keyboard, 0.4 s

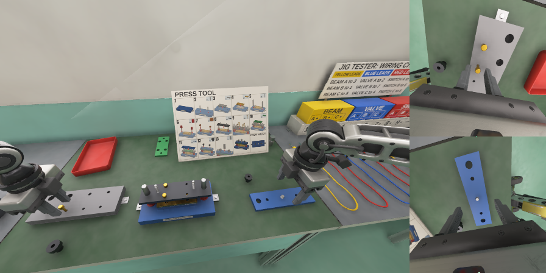R 264 402 244, 0 100 0, 14 0 -99, 74. L -429 419 197, 0 100 0, -12 0 99, 30. Base. Camera 476, 0 62 78, 100 0 0

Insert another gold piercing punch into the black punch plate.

L> x29
